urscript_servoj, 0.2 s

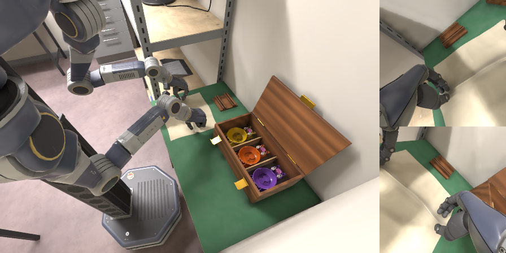R joints -90 18 49 84 -28 -61 24, 391 119 21, 1 0 -100, 93 36 1, 22, tips 15 27 124, 24 64 126, 6 64 126, -10 40 66, -22 39 60. L joints -31 -29 40 112 12 -52 11, 350 319 21, 0 0 -100, -97 -24 0, 4, tips 15 -37 125, 24 -54 125, 7 -57 126, -10 -40 66, -22 -40 59. Torso joints 649. Base. Camera 305 -369 656, 7 61 -79, 99 -15 -3
servoj([-1.5791, 0.3108, 0.8504, 1.4631, -0.4836, -1.0632, 0.4123]) # right
rq_move(198) # right
set_thumb([0.015, 0.027, 0.124]) # right
set_index([0.024, 0.064, 0.126]) # right
set_middle([0.006, 0.064, 0.126]) # right
set_ring([-0.010, 0.040, 0.066]) # right
set_little([-0.022, 0.039, 0.060]) # right
servoj([-0.5436, -0.5134, 0.7004, 1.9572, 0.2084, -0.9131, 0.1860]) # left
rq_move(245) # left
set_thumb([0.015, -0.037, 0.125]) # left
set_index([0.024, -0.054, 0.125]) # left
set_middle([0.007, -0.057, 0.126]) # left
set_ring([-0.010, -0.040, 0.066]) # left
set_little([-0.022, -0.040, 0.059]) # left
set_torso([0.649])
set_base([0.000, 0.000, 0.0000])

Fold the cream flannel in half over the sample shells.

servoj([-1.5776, 0.3125, 0.8498, 1.4635, -0.4834, -1.0651, 0.4102]) # right
rq_move(132) # right
set_thumb([0.015, 0.016, 0.124]) # right
set_index([0.024, 0.078, 0.126]) # right
set_middle([0.006, 0.078, 0.126]) # right
set_ring([-0.011, 0.040, 0.066]) # right
set_little([-0.021, 0.039, 0.060]) # right
servoj([-0.5438, -0.5121, 0.7018, 1.9621, 0.2081, -0.9172, 0.1860]) # left
rq_move(142) # left
set_thumb([0.015, -0.016, 0.125]) # left
set_index([0.025, -0.077, 0.125]) # left
set_middle([0.006, -0.076, 0.125]) # left
set_little([-0.021, -0.040, 0.059]) # left
set_base([0.000, 0.000, -0.0001])
